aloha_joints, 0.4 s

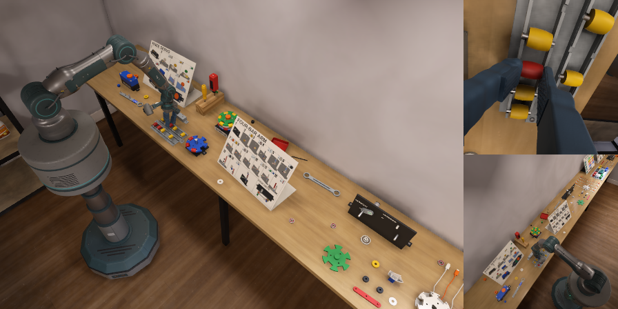R joints 58 74 82 0 33 -94, 320 -466 851, -9 14 -99, -58 80 17, 25. Torso joints 427. Base. Camera -1134 -637 2235, 64 -10 -77, -16 -99 -1
[1.013, 1.293, 1.439, -0.009, 0.574, -1.635, 0.28, 0.427, 0.000, 0.000, 0.000]

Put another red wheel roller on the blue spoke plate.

[1.014, 1.282, 1.447, -0.009, 0.579, -1.635, 0.00, 0.426, 0.000, 0.000, 0.000]
